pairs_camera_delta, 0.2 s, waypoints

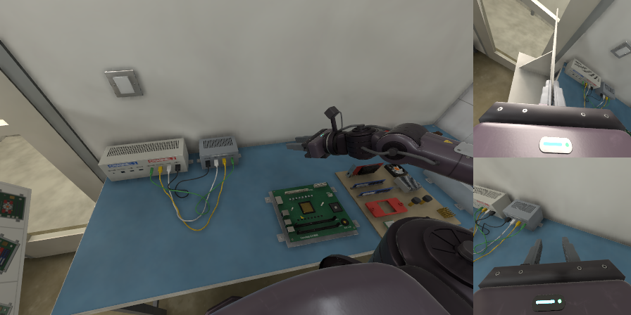R 200 -50 616, -53 -7 84, 76 -47 45, 40. L -607 104 204, -15 -10 98, 81 -59 6, 3. Base. Head -25 46. Camera 598, 0 -69 -72

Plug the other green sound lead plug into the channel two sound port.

R: position x=-1 y=+0 z=-1 | L: position x=+100 y=-36 z=+35 rotation rx=+0.2 ry=+12.0 rz=+9.0 grip=-3 | base forward=+0 left=+0 turn_left=+0.0
